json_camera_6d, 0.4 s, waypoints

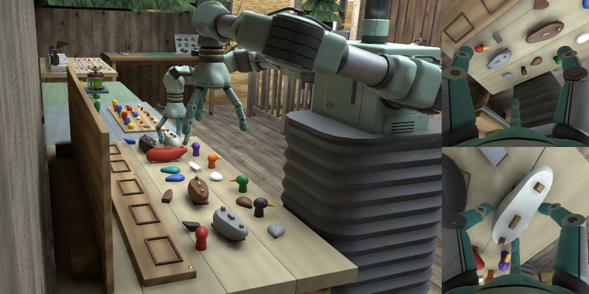R -180 -30 1783, -4 96 28, 93 -7 37, 87, tips 0 -52 147, 44 26 147, -44 26 147. L -27 -57 1107, -4 96 28, -36 -27 89, 142, tips 0 82 147, 71 -41 147, -71 -41 147. Base. Camera 507, 4 -96 -28
{"right": {"position": [-0.180, -0.030, 1.783], "rotation": [-0.374, -0.273, 0.886, 0.927, -0.071, 0.369], "gripper": 0.087, "thumb": [0.000, -0.052, 0.147], "index": [0.044, 0.026, 0.147], "middle": [-0.044, 0.026, 0.147]}, "left": {"position": [-0.027, -0.057, 1.107], "rotation": [-0.931, 0.070, -0.359, -0.364, -0.274, 0.890], "gripper": 0.142, "thumb": [0.000, 0.082, 0.147], "index": [0.071, -0.041, 0.147], "middle": [-0.071, -0.041, 0.147]}, "base": [0.000, 0.000, 0.000]}

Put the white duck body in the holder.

{"right": {"position": [-0.180, -0.025, 1.784], "rotation": [-0.379, -0.276, 0.883, 0.924, -0.075, 0.374], "gripper": 0.080, "thumb": [0.000, -0.048, 0.147], "index": [0.041, 0.023, 0.147], "middle": [-0.041, 0.023, 0.147]}, "left": {"position": [-0.027, -0.058, 1.107], "rotation": [-0.931, 0.069, -0.359, -0.364, -0.275, 0.890], "gripper": 0.142, "thumb": [0.000, 0.082, 0.147], "index": [0.071, -0.041, 0.147], "middle": [-0.071, -0.041, 0.147]}, "base": [0.000, 0.000, 0.000]}
